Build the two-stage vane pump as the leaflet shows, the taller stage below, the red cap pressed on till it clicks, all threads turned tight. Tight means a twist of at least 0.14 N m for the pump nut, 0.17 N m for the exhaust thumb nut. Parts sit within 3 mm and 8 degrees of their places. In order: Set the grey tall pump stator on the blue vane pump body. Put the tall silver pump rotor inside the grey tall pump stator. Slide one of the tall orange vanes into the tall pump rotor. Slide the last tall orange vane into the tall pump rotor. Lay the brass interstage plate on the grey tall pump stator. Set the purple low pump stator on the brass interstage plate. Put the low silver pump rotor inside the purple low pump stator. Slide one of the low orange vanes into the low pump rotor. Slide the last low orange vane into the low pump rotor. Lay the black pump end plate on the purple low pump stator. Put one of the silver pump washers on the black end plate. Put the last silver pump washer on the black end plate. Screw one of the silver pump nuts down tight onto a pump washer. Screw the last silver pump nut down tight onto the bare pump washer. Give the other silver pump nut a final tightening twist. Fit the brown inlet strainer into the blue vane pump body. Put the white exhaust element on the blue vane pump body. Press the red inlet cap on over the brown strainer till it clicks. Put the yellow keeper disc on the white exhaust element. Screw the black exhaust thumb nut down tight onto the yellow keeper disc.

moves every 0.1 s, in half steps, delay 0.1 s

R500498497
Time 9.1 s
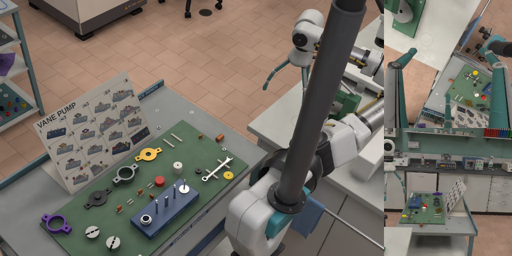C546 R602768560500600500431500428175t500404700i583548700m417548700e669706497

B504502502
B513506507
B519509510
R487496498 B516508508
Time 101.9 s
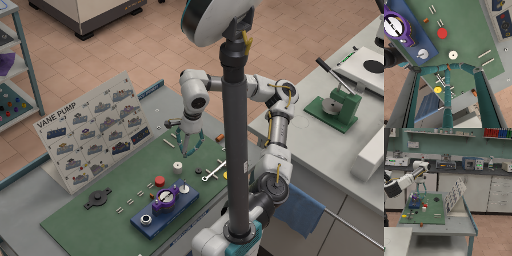C546 R508809516493600503523499597005t500491699i509505700m493503699e589763550

R461466362500490506500
R462476364501492504500e398444485
R466502374500494503500
R470530391500496503500
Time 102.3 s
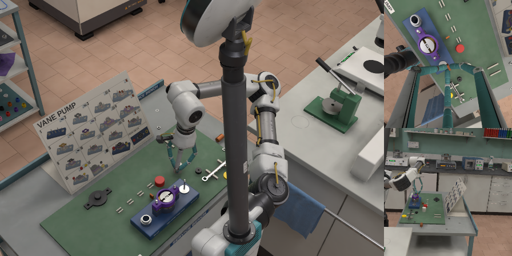C546 R501804495490599503518499598005t500491699i509505700m493503699e572755549

R480550425
R488554455498498501500
R496540480
hold
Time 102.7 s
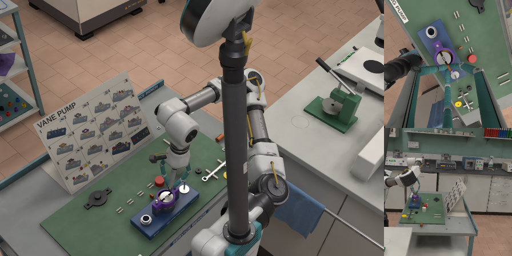C546 R497810481489599503516499599005t500491699i509505700m493503699e559751547

hold
hold
hold
R500500497501496502500
R500502497501494502500
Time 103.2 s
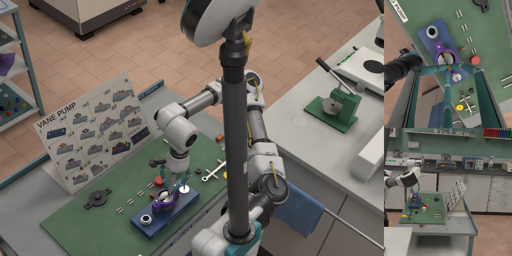C546 R497813480489599502516499599005t500491699i509505700m493503699e558753547

R500504497501494502500
R500504497501496502500
R500506497
R500506497m505500499
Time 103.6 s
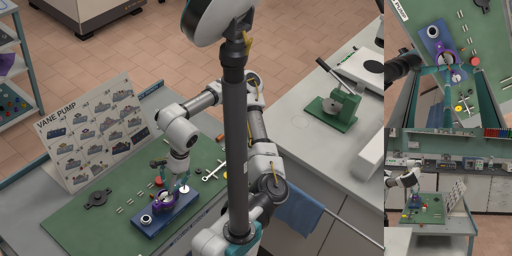C546 R497814480488599503513499599005t500491699i509505700m493503699e558754548

R500508497
R500508497
R500506497
hold
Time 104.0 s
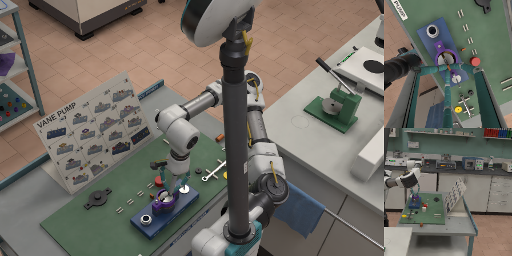C546 R497815480488599503513499599005t500492699i509505700m493503699e558754548

Ri494495498
hold
hold
R500502497t500512495i482488491m516494493
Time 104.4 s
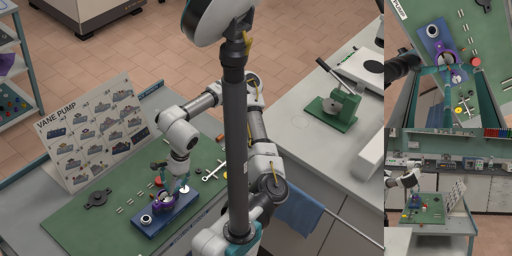C546 R497816480488599503513499599005t500492699i510505700m493503699e558755548

R500504497t500514495i480488491m518492492
Rt500503499i493496498m505498498
Rt500497501i501501501m498502501
Rt500497501i502501500m497502501
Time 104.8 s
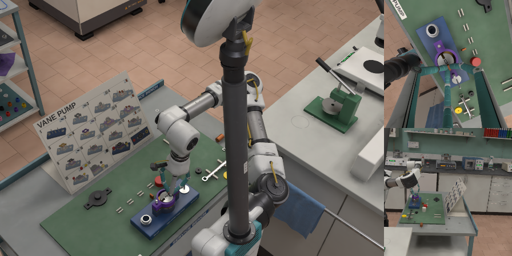C546 R497816480488599503513499599003t500493698i510505700m495501698e558755548

Rt500497501i502501500m497502501
Rt500496500i502501499m497502500
Rt500493500i504502499m493505500
Rt500493501i503502500m492506501
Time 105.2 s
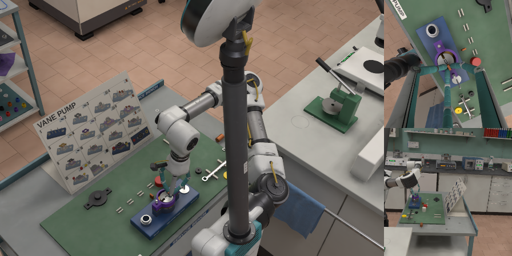C546 R497816480488599503513499599009t500490699i512507700m492503699e558755548

Ri501501500m492507502
Rt500498500m493506502
R500496497
R500476497m495504502e513490500
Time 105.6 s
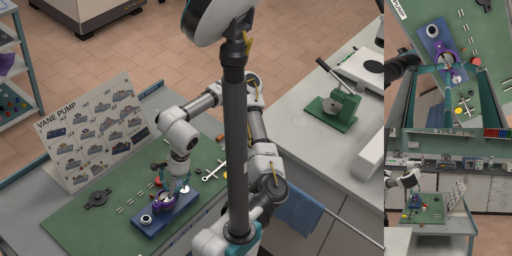C546 R497816480488599503513499599020t500483700i515508700m487508698e558755548

R499454498500494500500e514482498
R485442507499466498500t500501500m500499500e513492500
R472448516496432495500m503497499
R458468525495404494500
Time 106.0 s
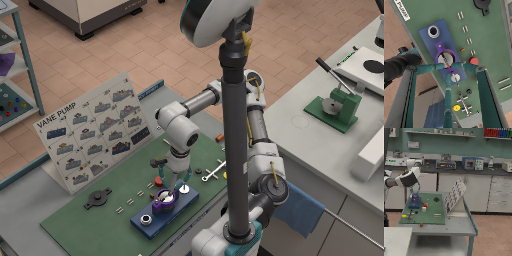C546 R497811480488599502508499600024t500483699i515508700m482511700e559753547

R454490529495388491500
R451508529496382493500e467554507
R448520529498378491500e457548502
R450532527501378492500e453538498
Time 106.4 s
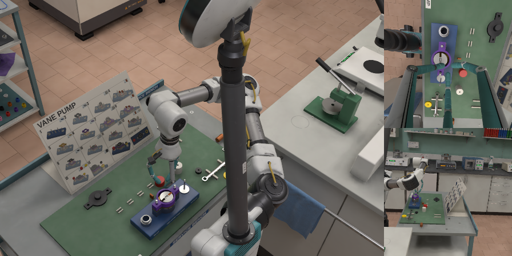C546 R490808485494600494453503588021t500484699i515508700m485508699e555759549

R451544526501380492500e455524494
R457570521502398493500e462530496
R465590517503420495500e474538501
R478592511503450497500e485548505
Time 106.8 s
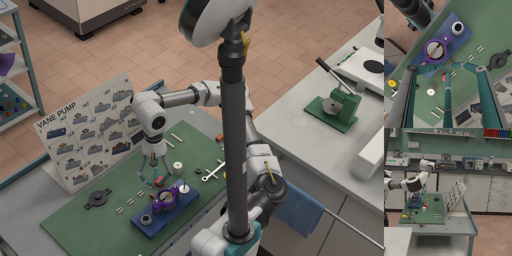C546 R483815489504600492409507541021t500484699i515508700m485508699e547764548

R485578507502474499500e494544505
R493550504
hold
hold
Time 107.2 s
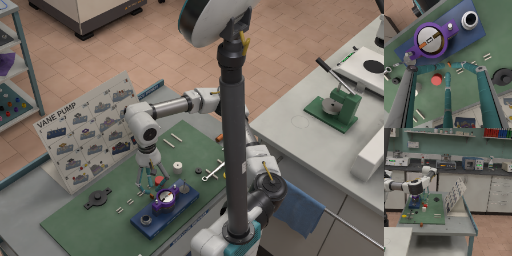C546 R480828491507600494402508521021t500484699i515508700m485508699e544771548

hold
hold
hold
R497512497
R497526497
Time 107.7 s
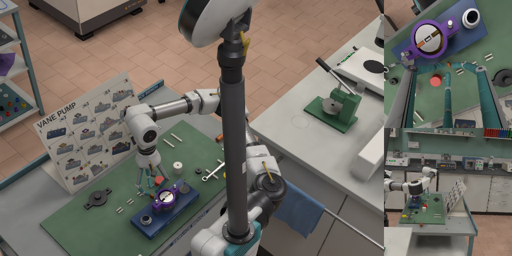C546 R480829492507600494402508520021t500484699i515508700m485508699e544771548

R497536497
R499534496t500502500i498499499m502499500
R502524496t500503499i495497498m504498499
R502512496t500503499i494496498m505497498
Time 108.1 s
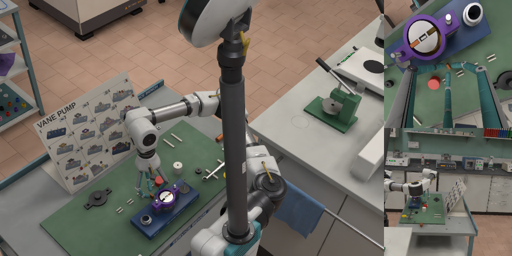C546 R479834491507600494402508521020t500484699i514508700m486508699e544774549

Rt500501500i499500500m501499500
Rt500502500i498499500m503498500
hold
Rt500503499i497498499m503498499
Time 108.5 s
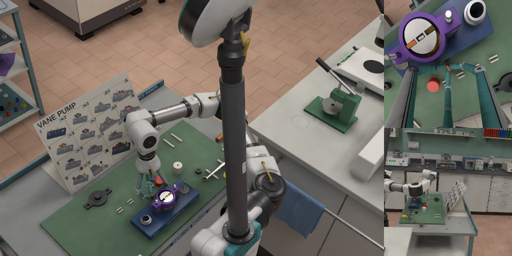C546 R479836491507600494402508521012t500487699i510506698m489506699e544775549

R500496497i497498499m503499499
R500484497t500502500
R500468497
R499458496
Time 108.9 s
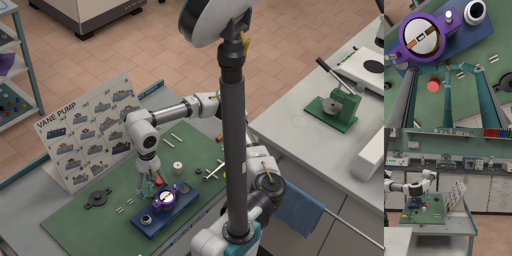C546 R479836491507600494402508521009t500489698i509505698m491505698e544775549

R499454496
R500466497
hold
hold
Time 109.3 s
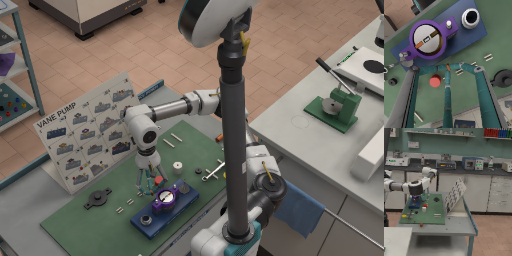C546 R479829491506600494402508520009t500489699i510505698m491505698e544772548

R500496497i496499499
hold
hold
R503478495500506500500i497499499
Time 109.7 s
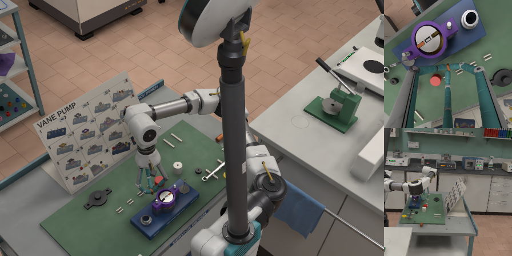C546 R479828491507600494402508521008t500490699i509505698m491505698e544771548

R505456490500516500500e510474499
R510424484498532501500
R516406479498550501500
R522408471496572501500
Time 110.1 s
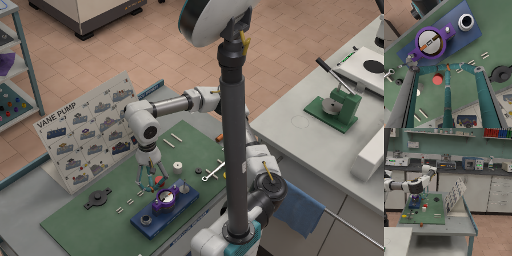C546 R480823490506600493404507528008t500490699i509505698m491505698e544768548

R527424464496590501500e534452500
R530452458494602502500
R532472457495608504500
R533486456495610504500
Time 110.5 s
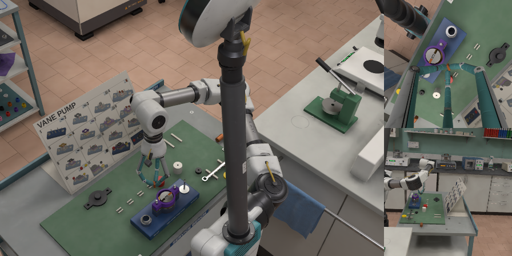C546 R483810485501599490426507567008t500490699i509505698m491505698e549760547

R533492456495610504500e545468501
R530502458495606504500e537466497
R527510461497596503500e531466497
R523520465497574503500t500502499e520482499
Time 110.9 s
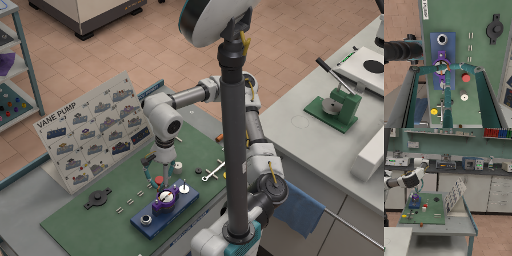C546 R488809479492599490477508597008t500490699i509505698m491505698e555754547

R519524470498550501500
R513520478500528503500
Rt500501500i497498499
R502504493500504500500
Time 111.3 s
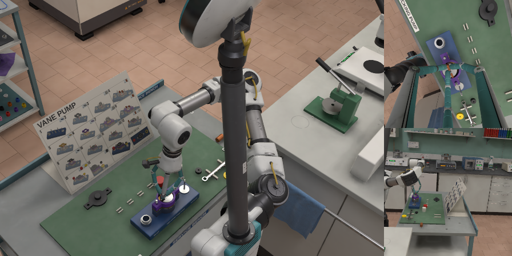C546 R491813474488599493511508599008t500490698i509505698m491505698e556751546

hold
Rm503500499
R500498497
R500498497498494501500
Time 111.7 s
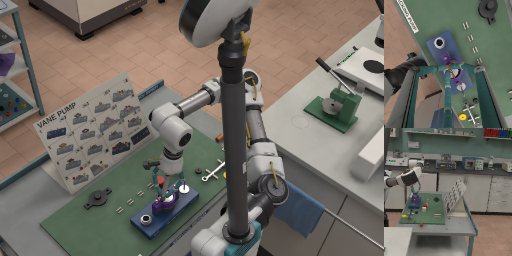C546 R491813474487599493512509599008t500490698i509505698m491505698e556751546

R502500499497486503500
R502502499497482503500i496499499
R502504499m502500500
R500504497
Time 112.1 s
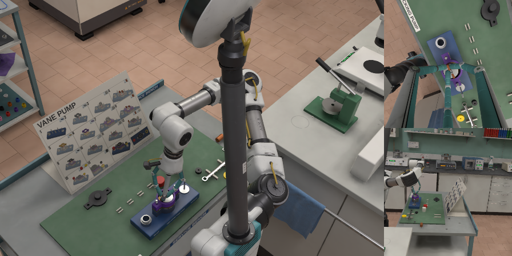C546 R491813474487599491507510599008t500490698i509505699m491505698e557753547

R500506497
R500508497m503500499
R500510497
R500508497
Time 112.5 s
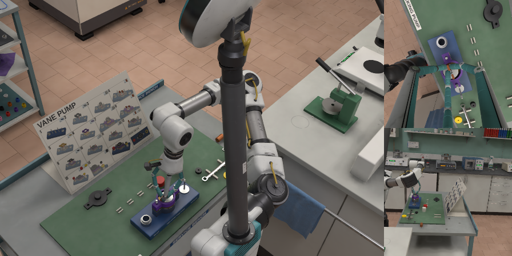C546 R491815474487599490504510599008t500490698i509506699m491505699e558754548

Ri498498499
R500502497
Rm501499500
hold
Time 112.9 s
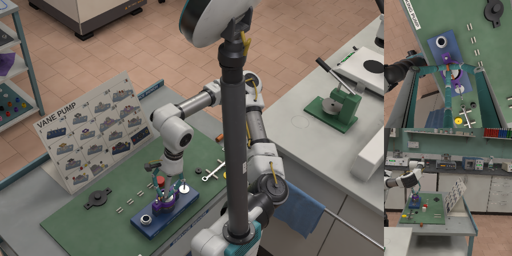C546 R491816474487599490504510599007t500490698i508505698m492506698e557754548

hold
R500488497i499499500
R500478497
R499478496t500503499i498498499m502498499
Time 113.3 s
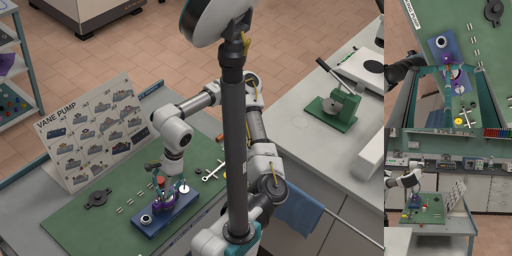C546 R491815474487599490504510599007t500490698i508505698m492505698e558754548

Ri497498499
hold
R500496497
Ri498497500
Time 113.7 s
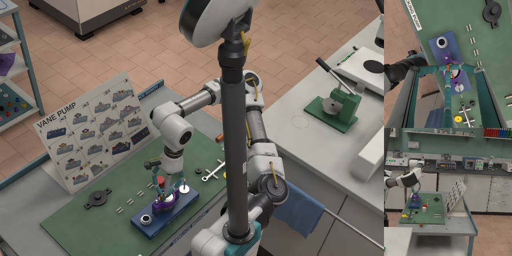C546 R491813474487599490504510599006t500491698i508505698m492504698e557753547

hold
R497488500i498497499
R490472506
R472464519503500497500e498486494
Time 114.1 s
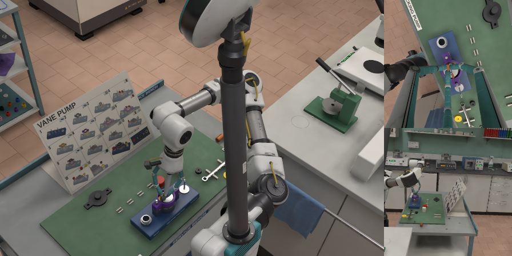C546 R491813474487599490504510599006t500491698i508505699m492504698e558753547

R452470536506500495500m502500500
R434492552506500492500
R421520562508500491500
R414542568509500489500
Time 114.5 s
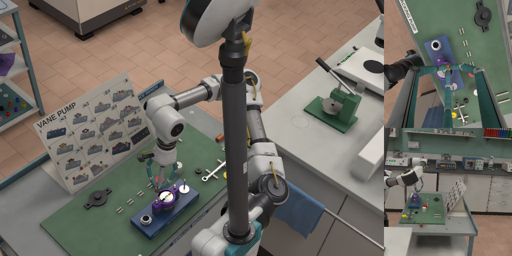C546 R485808479489599492504508600006t500491698i508505699m492505699e555751546

R411556571509500489500e448526494
R412562570509500489500e449524493
R415564567509500489500
R424564562509500492500
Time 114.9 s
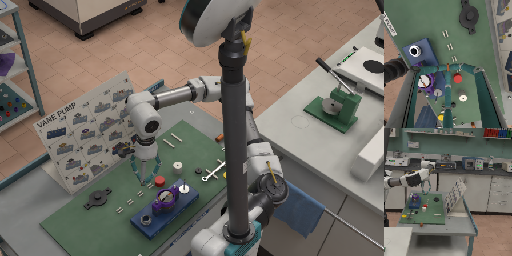C546 R472816491496600496504504600006t500491698i508505699m492505699e546755545

R436564552
R455562536
R474558519503500500500
R490546506
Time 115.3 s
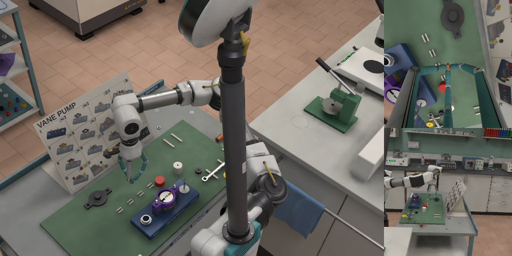C546 R461827501500600499504501600006t500491698i508505699m492505699e538760544

hold
hold
hold
R500500497
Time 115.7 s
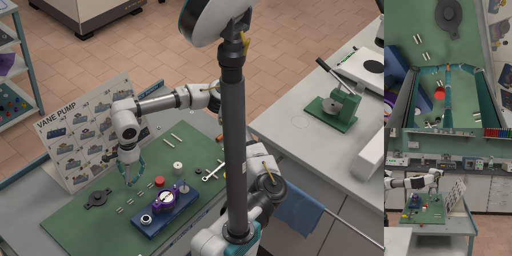C546 R459833502500600500504500600006t500491698i508505699m492505699e538762544

hold
R500498497498500501500
R504500502488500508500
R508502506477500517500
R512506511468500524500t500502500i498497499m502498499
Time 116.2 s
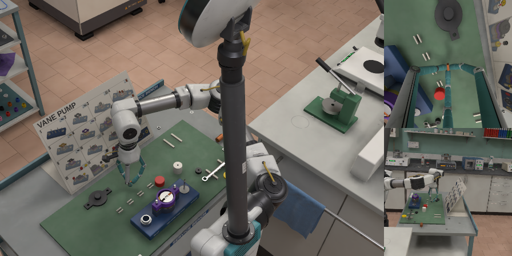C546 R459833502499600499504502600006t500491698i508505699m492505699e539763545

R512506514465500527500
R510506512465500527500
R508508509468500524500
R507512505477500517500e563540515
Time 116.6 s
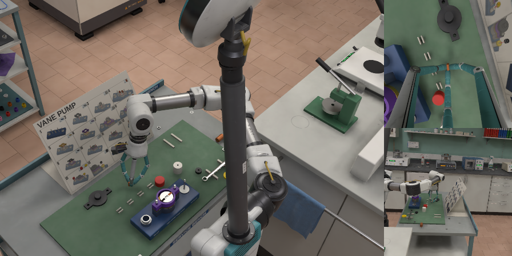C546 R460834503485597481503520598006t500491699i508505699m492504698e553772551

R504514502488500510500
hold
Rt500502499m501500500
Rt500501500i499499500
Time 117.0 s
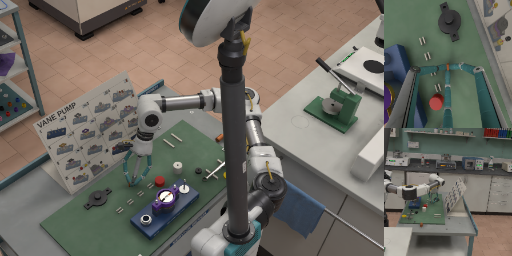C546 R461836504478593471501530596006t500491699i508505699m492504698e561777552

Rt500499500i501500500m499500500
Rt500498500i501501500m499500500
Rt500498500i502501500m498501500
Rt500497500i502501500m497502500
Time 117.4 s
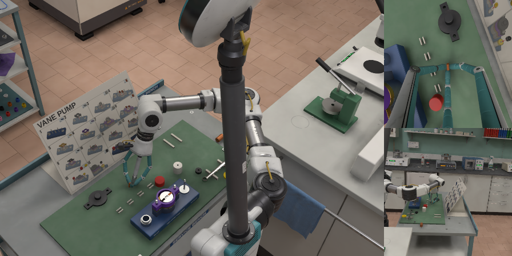C546 R461837503478593471501530595008t500489699i509505699m491504699e561777552

Rt500493500i506503500m494504500
Ri506503500m494504500
Rt500496501m496503501
Ri502502501m498502501
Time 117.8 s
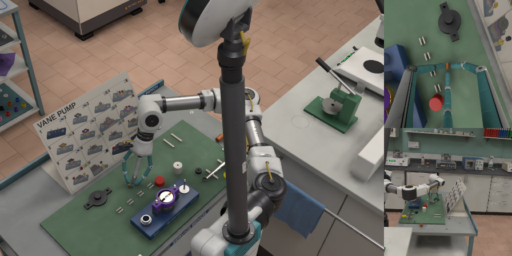C546 R461837503478593471501530595021t500483699i515508699m486508699e561777552

R500496497t500499500
R499482496502500499500
R499468496505500496500
R496462493514500488500
R495466491524500482500
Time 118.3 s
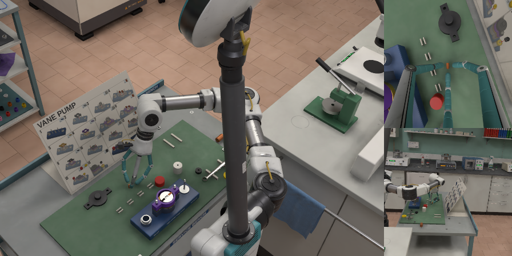C546 R460835503478593472501529596026t500481699i517510700m484510700e560776552

R494472490532500476500
R494474490536500474500
R495476491536500474500
R496478493531500478500
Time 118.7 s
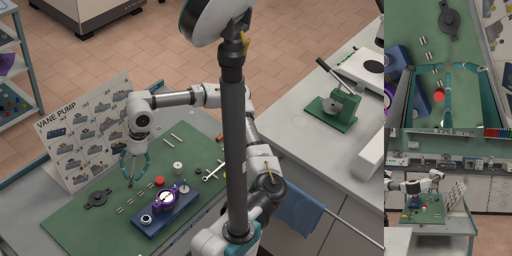C546 R460830503489598486503515599026t500481699i517510700m484510700e549767549

R498484494523500483500
hold
hold
hold
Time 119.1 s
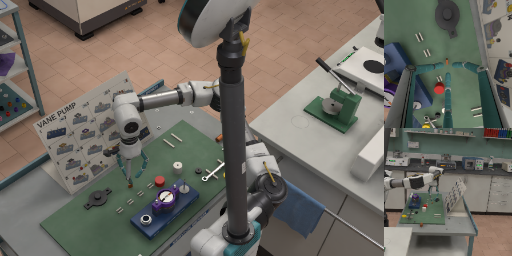C546 R460828504500600500504500600026t500481699i517510700m484510700e539761545

hold
hold
R499498493500518500500
R497500490500536500500e499496498
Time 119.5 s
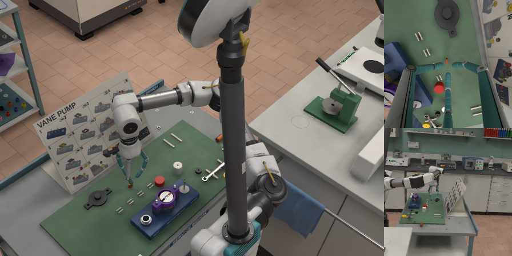C546 R461828504500600500504500600026t500481699i517510700m484510700e539761545

R495502488500554500500e497492497
R492504488500564500500e497492497
R492504488500560500500e495496497
R494504490500552500500e495496497
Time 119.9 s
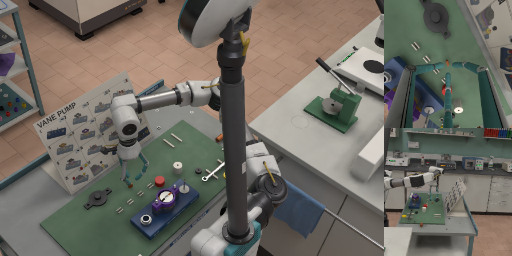C546 R460829502500600500533500594026t500481699i517510700m484510700e538759544

R495504491500534500500
hold
hold
hold
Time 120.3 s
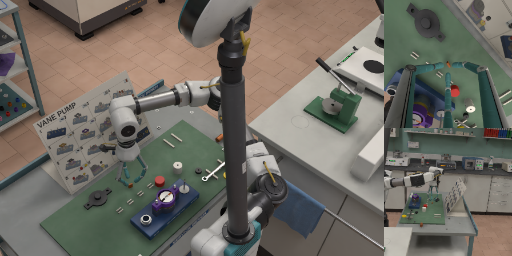C546 R459829502500600500550500587026t500481699i517510700m484510700e537758543

hold
R502512496
R502524496
R503534497
R502532499
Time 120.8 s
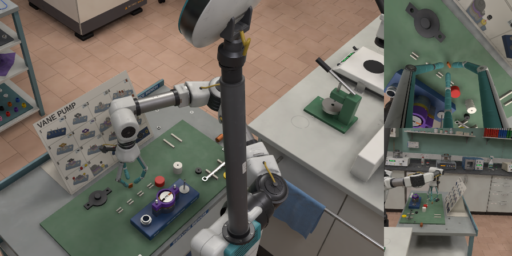C546 R459831501500600500550500587026t500481699i517510700m484510700e537759543

hold
R500510497
hold
Rt500502501i497498500m503498500
